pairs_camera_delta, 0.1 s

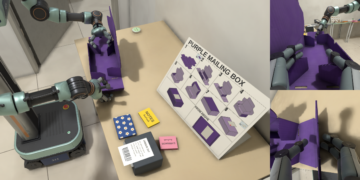R -131 1 1045, 40 5 92, 17 98 -12, 34, tips 0 -27 145, 12 27 146, -12 21 145. L -185 -249 1192, 22 81 -55, -97 23 -5, 58, tips 0 36 145, 12 -39 146, -12 -39 146. Base. Camera 1623, -1 -65 -76

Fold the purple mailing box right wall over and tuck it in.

R: position x=+0 y=+3 z=+5 rotation rx=-0.3 ry=+0.7 rz=+0.1 grip=-11 thumb thumb_x=+0 thumb_y=+9 thumb_z=-3 index index_x=+0 index_y=-7 index_z=-2 middle middle_x=+0 middle_y=-2 middle_z=+0 | L: position x=-6 y=+10 z=+12 rotation rx=-0.8 ry=-0.4 rz=+0.2 grip=+3 thumb thumb_x=+0 thumb_y=+3 thumb_z=+0 index index_x=+0 index_y=+0 index_z=+0 middle middle_x=+0 middle_y=+1 middle_z=+0 | base forward=+0 left=+0 turn_left=+0.0
